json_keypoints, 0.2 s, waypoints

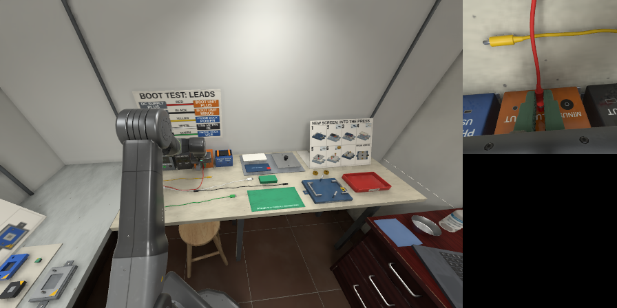R 403 -594 46, 24 -30 -92, 79 61 0, 10. Base. Camera -123 -76 666, 43 -68 -60, -85 -53 0
{"arm": {"points": [374.9, -557.8, 156.5, 391.8, -603.4, 45.8, 415.1, -585.3, 45.9]}, "base": [0.0, 0.0, 0.000]}

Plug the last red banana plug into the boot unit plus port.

{"arm": {"points": [380.6, -565.2, 156.6, 401.5, -608.5, 46.2, 417.3, -596.3, 46.2]}, "base": [-0.1, 0.1, 0.000]}
